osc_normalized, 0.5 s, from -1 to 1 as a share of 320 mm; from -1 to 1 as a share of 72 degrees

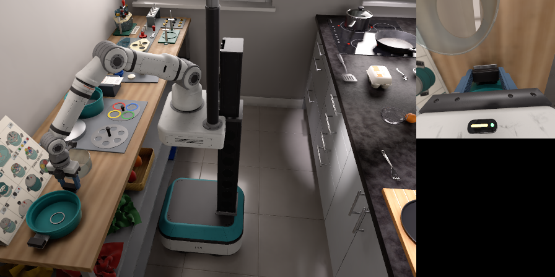R 467 480 58, -1 0 -100, -100 7 1, 55. Base. Camera -191 1341 1106, 9 -75 -66, -99 -11 -1

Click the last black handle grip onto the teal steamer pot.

[0.001, 0.001, -0.028, 0.000, 0.000, 0.000, 0.17, 0.000, 0.000, 0.000]
